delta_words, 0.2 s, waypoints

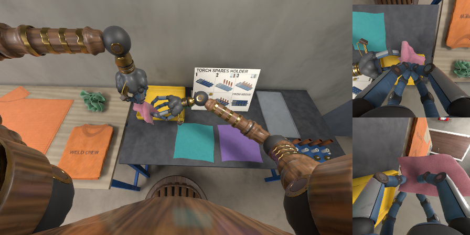R -128 681 453, -92 38 -3, -34 -79 50, 46, tips 0 -32 179, 33 0 179, 0 33 179, -33 0 179. L -181 519 412, 0 100 0, -73 0 -68, 2, tips 0 9 180, 11 1 182, -1 -13 181, -12 -4 179. Base. Camera 848, 0 86 51, 100 0 0

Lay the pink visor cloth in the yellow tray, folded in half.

R right 1 near 1 close 8t500505500i495500500m500496500r505500500 L right 0 close 2t500485491i474499483m501524486r521504487 B500500500
